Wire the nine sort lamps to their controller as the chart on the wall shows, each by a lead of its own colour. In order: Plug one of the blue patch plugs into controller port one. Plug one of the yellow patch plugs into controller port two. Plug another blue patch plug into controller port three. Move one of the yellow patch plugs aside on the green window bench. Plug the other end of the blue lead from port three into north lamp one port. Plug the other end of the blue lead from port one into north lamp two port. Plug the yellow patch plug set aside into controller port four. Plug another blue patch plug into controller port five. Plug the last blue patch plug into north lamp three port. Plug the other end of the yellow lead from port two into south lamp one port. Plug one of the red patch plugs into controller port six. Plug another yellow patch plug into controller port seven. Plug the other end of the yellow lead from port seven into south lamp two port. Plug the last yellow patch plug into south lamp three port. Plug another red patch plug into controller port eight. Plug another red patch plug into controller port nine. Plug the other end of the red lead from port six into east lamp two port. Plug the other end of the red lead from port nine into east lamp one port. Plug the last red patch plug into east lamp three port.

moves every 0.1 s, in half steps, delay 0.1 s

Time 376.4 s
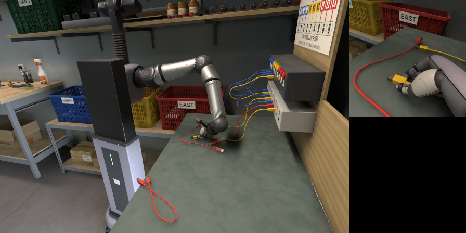C523 R519628479439577520531500595002t514528604i513550605m505536560r491534554e530538491

Rt500510497m500500497r500500498
Rt500510497i502490496r500500498
R498496501m500500497r500500498
R498490501
R498470501t501512496i502489496m500500497r500501498
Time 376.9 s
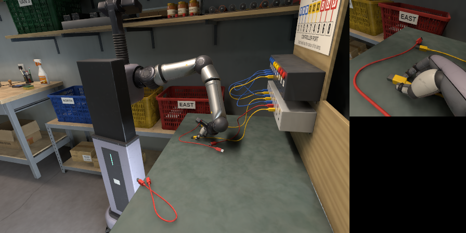C523 R519628479439577520531500595003t513527604i514550605m505537557r491534550e530538491

R498450501t501513496r500501498
R499440503m500500498
R499444503i501488496m500501498r500501498
R499462503
R498480501
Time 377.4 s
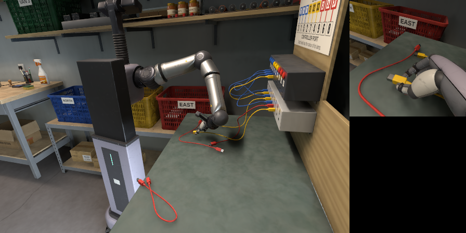C523 R519618479439577520531500595003t513527604i514550605m505537553r491535548e530532496

hold
hold
hold
R499498503
R504492502501506502500
R510486506500512504500
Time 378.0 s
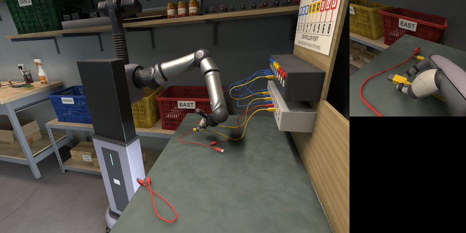C523 R519616479439576520531500595004t513527604i513550605m505538553r491535547e530531496

R517478506499522510500
R523472507499532514500
R527470507499544522500
R527470507498552524500
R526470505497558527500
